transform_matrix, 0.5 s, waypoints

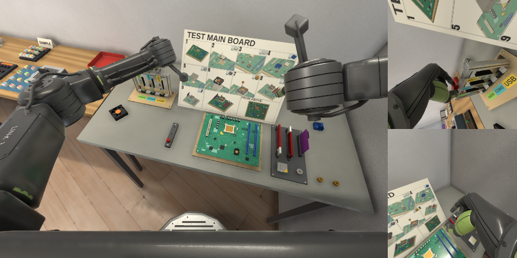R 420 -246 273, 56 9 -82, 23 -97 5, 19, tips 15 23 125, 15 70 125, 6 44 74, -10 40 66, -21 39 60. L 684 184 150, 19 68 -71, -97 26 0, 2, tips 15 -35 125, 15 -61 126, 6 -43 74, -10 -40 66, -21 -39 59. Base. Head 0 56. Camera 95 -1 587, 56 0 -83, 0 -100 0
right matrix: 0.796 0.235 0.558 0.420 0.224 -0.971 0.090 -0.246 0.563 0.053 -0.825 0.273; gripper: 0.019; thumb: 0.015 0.023 0.125; index: 0.015 0.070 0.125; middle: 0.006 0.044 0.074; ring: -0.010 0.040 0.066; little: -0.021 0.039 0.060
left matrix: -0.181 -0.966 0.186 0.684 -0.683 0.260 0.683 0.184 -0.708 -0.004 -0.707 0.150; gripper: 0.002; thumb: 0.015 -0.035 0.125; index: 0.015 -0.061 0.126; middle: 0.006 -0.043 0.074; ring: -0.010 -0.040 0.066; little: -0.021 -0.039 0.059
base: 0.000 0.000 0.000
head: 0.000 0.979

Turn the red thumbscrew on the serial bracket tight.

right matrix: 0.795 0.235 0.559 0.420 0.223 -0.971 0.090 -0.246 0.563 0.053 -0.825 0.273; index: 0.014 0.070 0.125; middle: 0.006 0.044 0.073; little: -0.021 0.039 0.059
left matrix: -0.250 -0.934 0.254 0.684 -0.660 0.356 0.661 0.185 -0.708 -0.002 -0.706 0.149; gripper: 0.000; thumb: 0.019 -0.068 0.109; index: 0.023 -0.027 0.109; middle: 0.006 -0.043 0.070; ring: -0.010 -0.040 0.061; little: -0.020 -0.040 0.054
